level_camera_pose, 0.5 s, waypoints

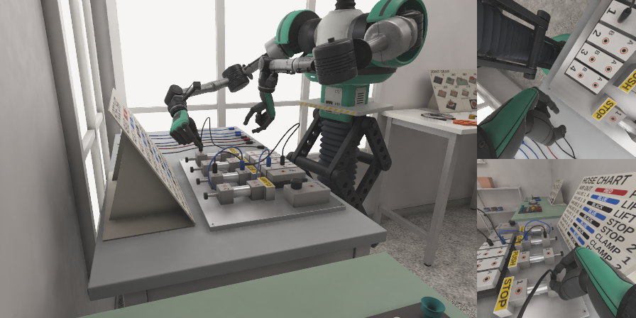R -128 288 1024, 58 80 -16, -21 -5 -98, 0, tips 13 36 124, 17 58 127, 7 45 63, -10 43 56, -22 42 51. L 45 249 1132, -70 71 12, -72 -69 -11, 15, tips 15 -26 124, 15 -67 125, 7 -43 74, -10 -40 66, -21 -39 59. Base. Camera 365, 0 31 95, 100 0 0
R468572506558580484479495402000t500500500i500500500m500500500r500500500l500500500 L511562533430571512428431489015t500500500i500500500m500500500r500500500l500500500 B500500500

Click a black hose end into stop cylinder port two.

R468574506558580484479496402000t506527489i504471486l501499500 L511562533430571512428431489016t500501501
